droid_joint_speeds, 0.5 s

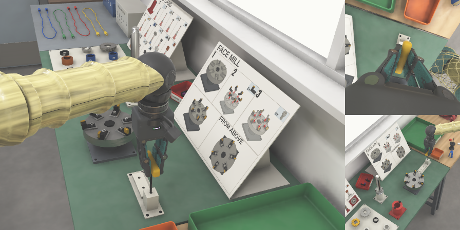R joints 132 40 45 90 122 77 125, 808 -302 144, 0 0 -100, -100 3 0, 17. Torso joints 475. Camera 570 -915 700, 35 76 -54, 92 -39 5

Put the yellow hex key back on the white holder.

[-0.02, 0.00, -0.01, 0.01, -0.02, -0.03, 0.01, 1.00, 0.000]
